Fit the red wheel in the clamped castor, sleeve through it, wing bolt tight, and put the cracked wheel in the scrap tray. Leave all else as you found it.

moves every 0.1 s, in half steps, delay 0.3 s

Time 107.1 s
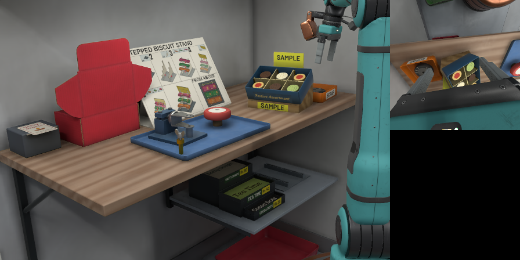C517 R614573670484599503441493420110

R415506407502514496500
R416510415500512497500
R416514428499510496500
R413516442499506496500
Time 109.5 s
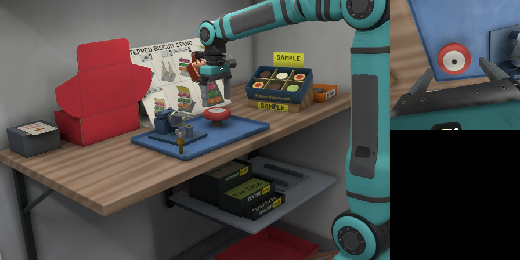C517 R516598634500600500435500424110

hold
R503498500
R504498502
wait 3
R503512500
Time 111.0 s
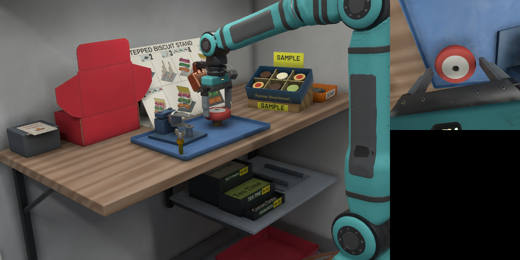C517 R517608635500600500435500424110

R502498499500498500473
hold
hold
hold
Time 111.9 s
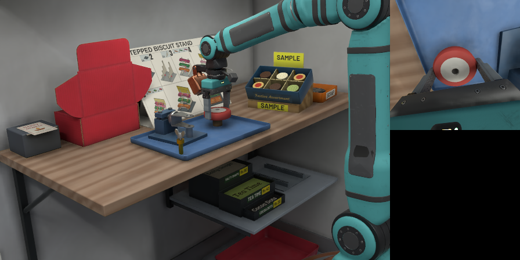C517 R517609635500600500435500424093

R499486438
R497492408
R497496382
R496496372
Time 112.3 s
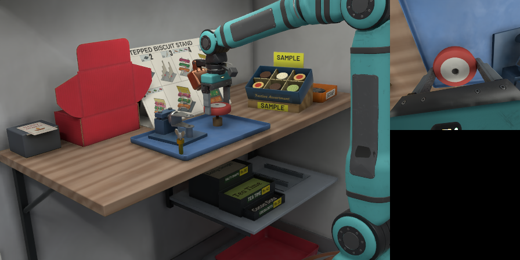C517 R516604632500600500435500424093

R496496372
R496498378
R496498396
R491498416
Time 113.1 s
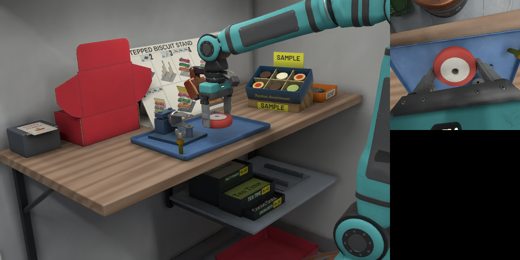C517 R514604594500600501435500424093

R478496480
R491496489
hold
hold
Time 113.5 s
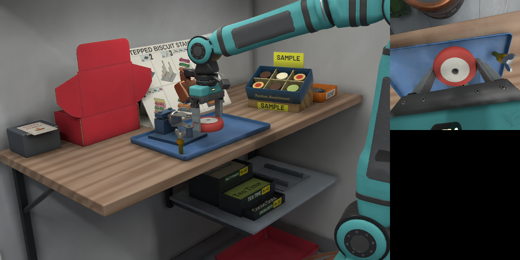C517 R507604587500600500435500424093

hold
R488496510
R474496522
R457498536
R450498543
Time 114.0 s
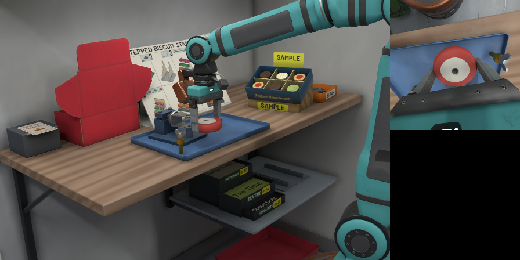C517 R506604586500600500435500424093

R453496540
R462496532
R473496523
R480496517
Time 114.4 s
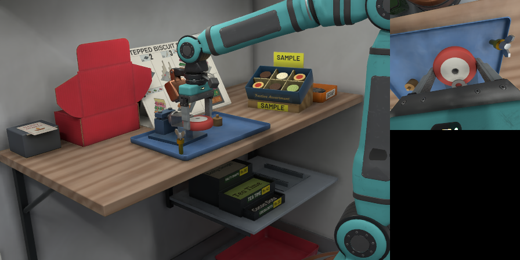C517 R498604593500600500435500424093

R488496510
hold
hold
R503496500500498500500
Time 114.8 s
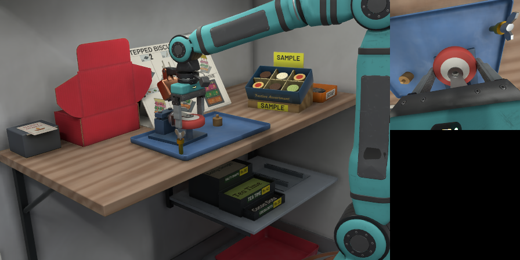C517 R493604597500600500435500424093

hold
hold
R502498499500500500517
hold
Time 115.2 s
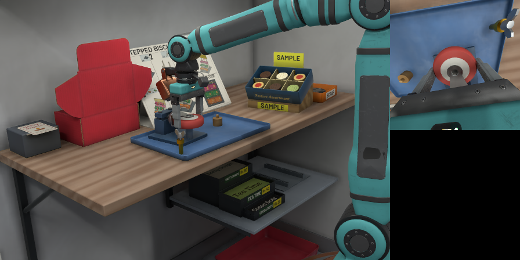C517 R493604597500600500436500424093

hold
hold
R503494497
R504478499
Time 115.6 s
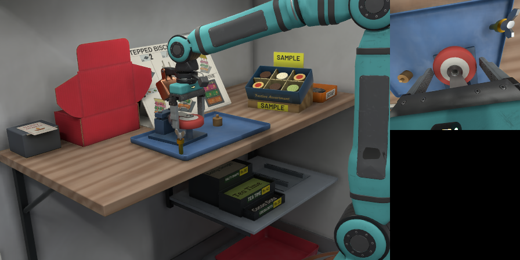C517 R492604597500600500436500423110

R503458497
R503444497
R501444492500502500500
R498456478500504500500
R493472461500508500500
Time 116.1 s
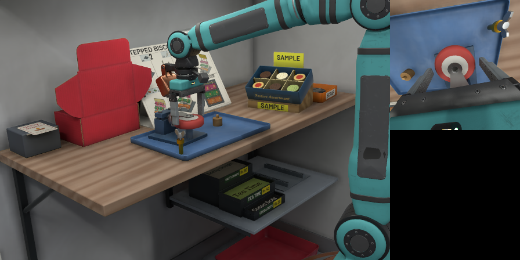C517 R493599597500600500436500423110

R490488433500512500500
R485494410500516500460
R482498394500514500460
R482500395500508500460
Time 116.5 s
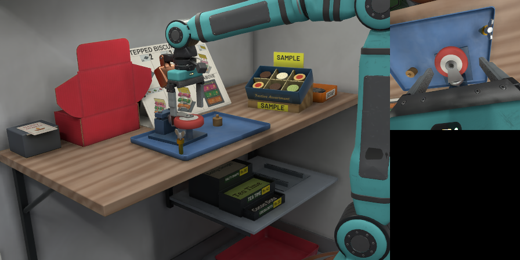C517 R492593593500600500433500426110

R485502410500504500476
R489504428
R494512455
R498518476
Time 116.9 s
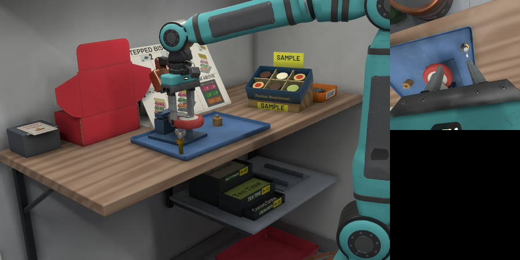C517 R488593575500600501428501430050

R501514490
R501506496499500501500
hold
hold
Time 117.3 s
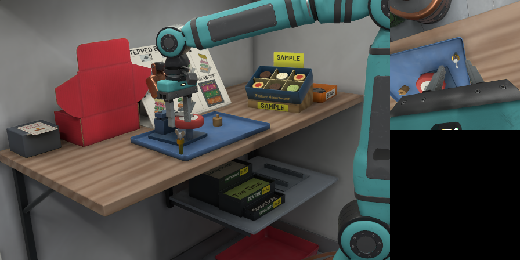C517 R487596568501600501428501431050

hold
R501512499
R501530499
R501548499
R503554500
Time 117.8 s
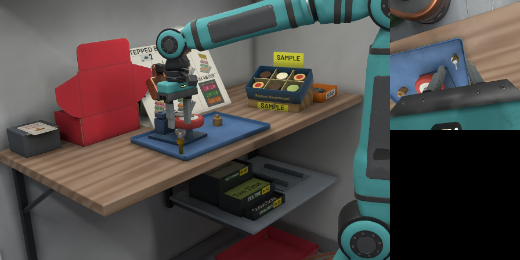C517 R487596567500600500428500431050

R503548500
R503536500
R501520499
hold
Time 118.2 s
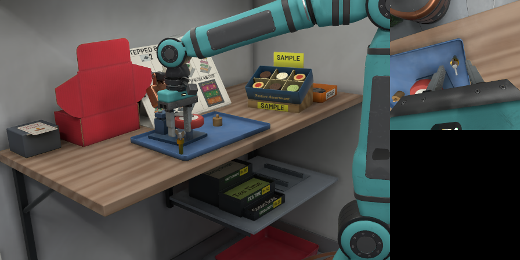C517 R487604567500600500428500431050

hold
hold
R503498500500500500462
hold
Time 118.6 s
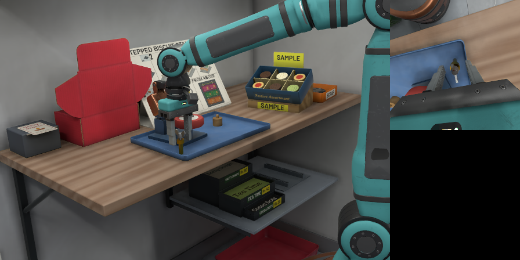C517 R486609567500600500428500431050

hold
hold
R501486499500500500490
R501468499500500500490
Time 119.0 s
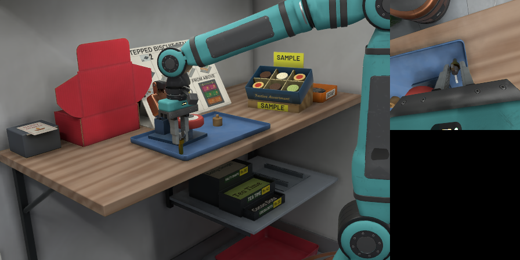C517 R487609567500600500428500431022

R501438499
R503408500
R503394506
R506398517
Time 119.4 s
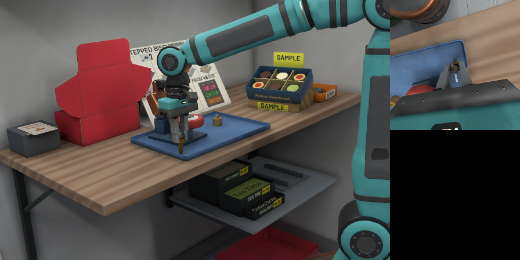C517 R486607567500600500428500431022

R511418535
R514442558
R519466582
R524484603
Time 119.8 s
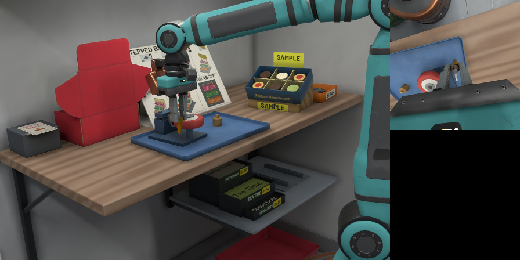C517 R487591568500600500428500431022

R525494607
R523498600
R519504576
R512508548
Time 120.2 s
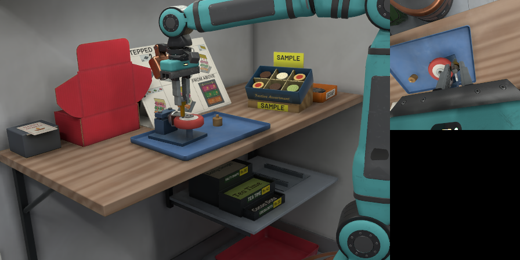C517 R489583581500600499428500431022

R508508524
hold
hold
hold
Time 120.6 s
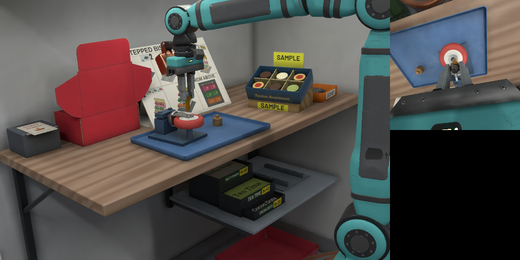C517 R492585597500600500428500431022

R503508500
R503520500
R501530501
R501532499
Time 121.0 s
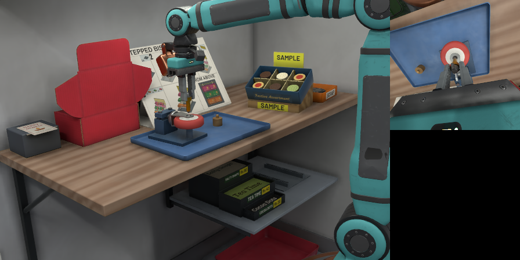C517 R493585598500600500428500431022

R501536499
R501538499
R501534499
R503526500
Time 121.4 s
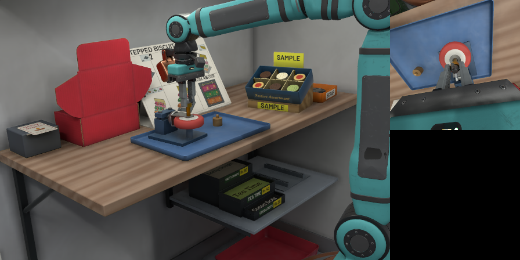C517 R493591598500600500428500431022

hold
R503504500
hold
R501498499
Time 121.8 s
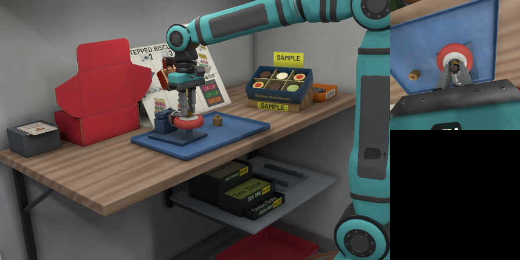C517 R493597598500600500428500431022

hold
R501498499500500500527
hold
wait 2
R503494500
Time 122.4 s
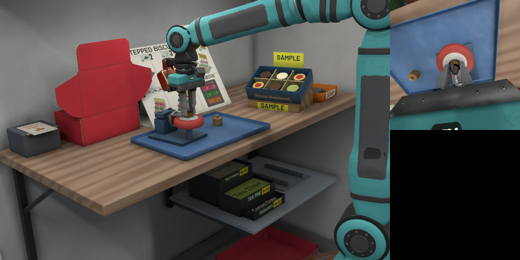C517 R492597598500600500428500431034

R500482506
R496468513
R496466518
R498470523
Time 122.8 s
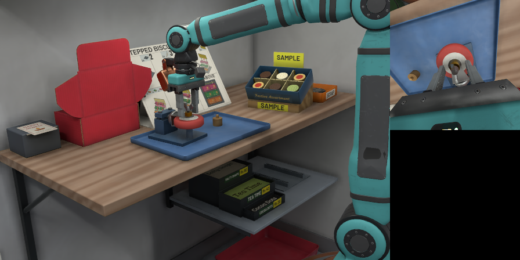C517 R492596598501600500428500431049

R509480534
R521490542501498501500
R529496539501492501500
R533498526501484501500
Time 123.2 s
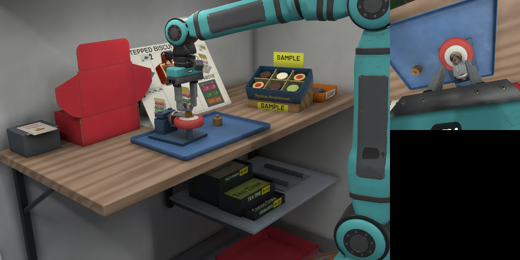C517 R491592601501600500428500431049

R537496508500478500500
R538496494500476500500
R537496478500476500500
R529498469500478500500
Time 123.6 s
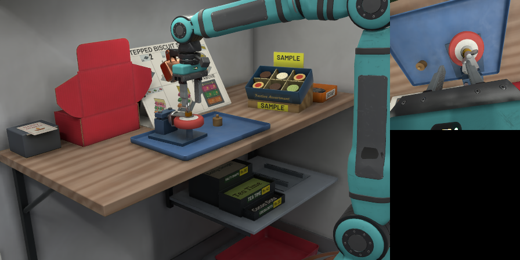C517 R496591607500600500432500427049

R512498463500478500500
R496498466500476500500
R478498474500476500500
R463498483500476500500
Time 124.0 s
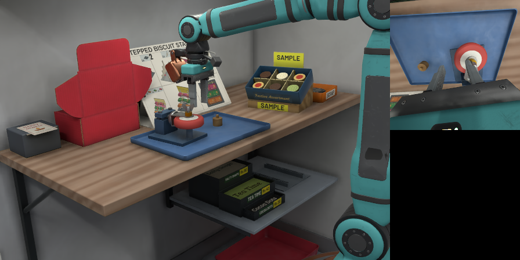C517 R501591604500600500443500418049

R454498496500478500500
R452498511500478500500
R456498525498476501500
R467498534498476501500
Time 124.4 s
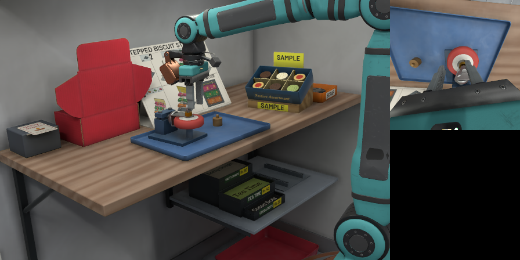C517 R497591600500600500456500410048

R486498535500476500500
R503498535501478502500
R521496527501478502500
R534496518501478502500
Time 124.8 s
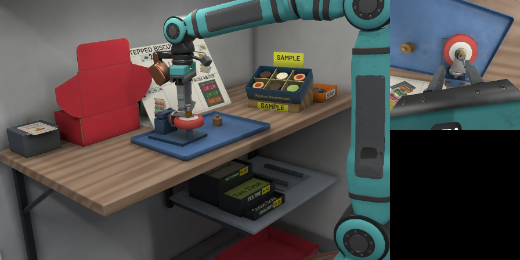C517 R490591604500600500469500405049

R542496503500476500500
R543496492502476500500
R535498480500476500500
R521498471500476500500
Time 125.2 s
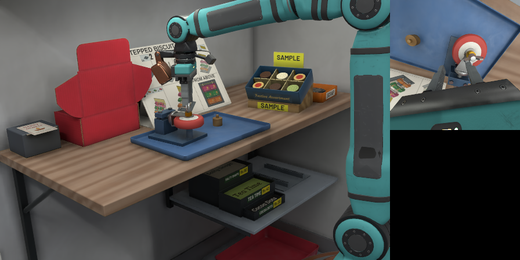C517 R494591609500600500485500401049

R501498466500476500500
R485498465500478498500
R470498470500478500500
R457498479500478500500
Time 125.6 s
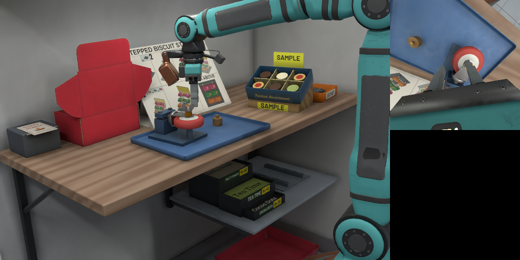C517 R498591605500600500498500400048

R450498493500476500500
R451498503500476500500
R461496519500476500500
R477498526500478502500
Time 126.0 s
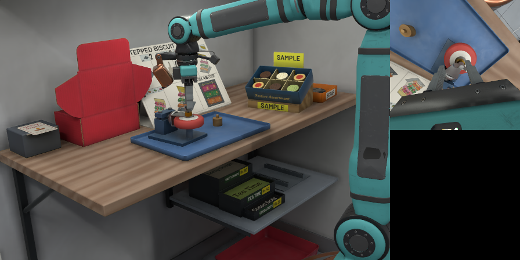C517 R492591601500600500512500401049

R495496532500478502500
R513496532500478502500
R528498527500476500500
R538498519500476500500
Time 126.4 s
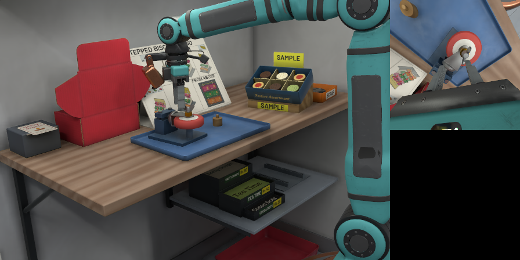C517 R485591604500600500526500403049

R541498504500476500500
R539496490500476500500
R527496475500476500500
R513498466500478500500
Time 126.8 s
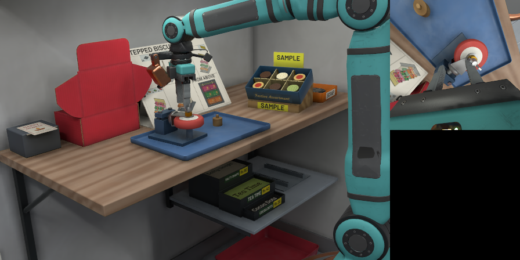C517 R490591608500600500540500408049

R494498460500478500500
R481498461500478500500
R481496474500484500500
R489496485
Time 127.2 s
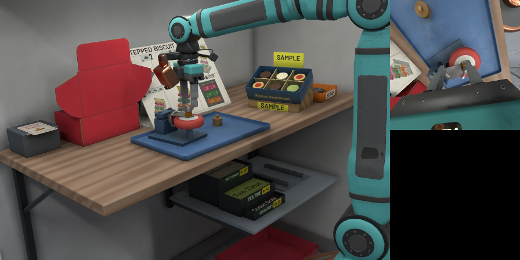C517 R494591605500600500552500415048

hold
hold
R503498500
R501498498500500500500
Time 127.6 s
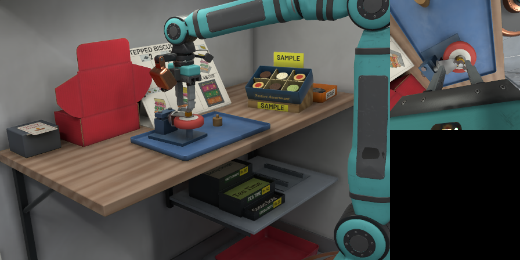C517 R491591600500600500560500420049

R486498492500492500500
R471498486500484500500
R460498490500478500500
R463498501500476500500
R473498516500476500500
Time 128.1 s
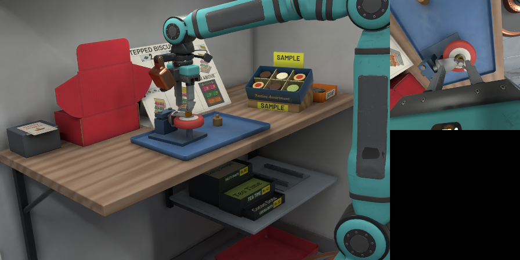C517 R489591600500600500562500421049

R485496527501476501500
R503498534501476501500
R517498536500476500500
R529496528500476500500
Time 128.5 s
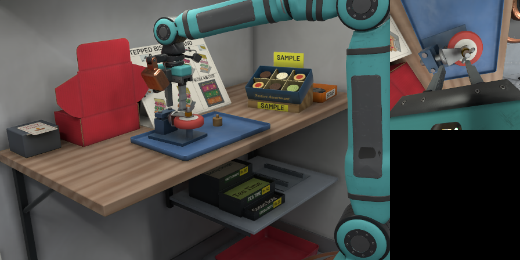C517 R483591601500600500574500433049

R535496518500476500500
R537496500500478500500
R533498485500476500500
R523498469500476500500
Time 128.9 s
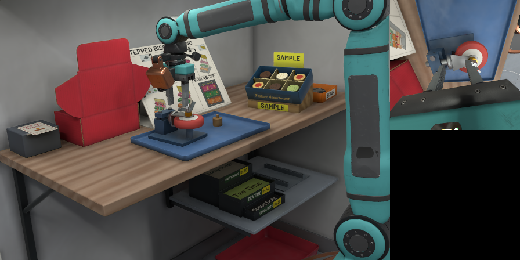C517 R485591606500600500582500443049

R513496458500476500500
R499498451500476500500
R485498450500476500500
R473498457500476500500
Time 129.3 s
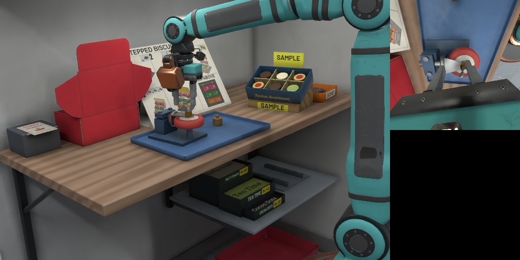C517 R490591602500600500590500457048

R466496468500478500500
R464498489498478501500
R468498506498476501500
R477498521498476501500
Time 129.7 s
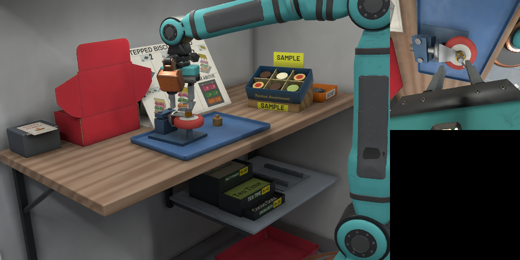C517 R487591595500600500595500469049

R487498532500476500500
R501496536500476502500
R514498536500476502500
R525496527500476500500
